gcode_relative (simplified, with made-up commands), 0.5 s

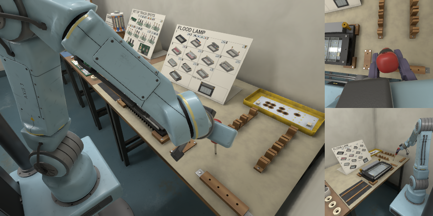R 411 -279 158, 72 16 -68, 21 -98 -1, 32. Base. Camera 99 -479 499, 48 63 -61, 78 -63 -3

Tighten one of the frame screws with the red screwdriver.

G91 G1 X0.2 Y-0.5 Z0.0 A-4.9 B19.9 C-0.9 S0.0
